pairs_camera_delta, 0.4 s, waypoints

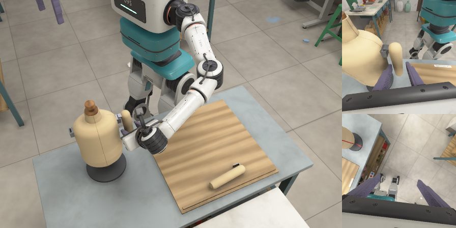R -472 -395 1216, -1 66 75, -71 -53 46, 128. L -147 54 1134, -38 -9 92, 82 -48 30, 47. Base. Camera 1078, 0 -66 -75

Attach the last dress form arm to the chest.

L: position x=+20 y=+4 z=-33 rotation rx=-0.3 ry=-0.7 rz=-0.7
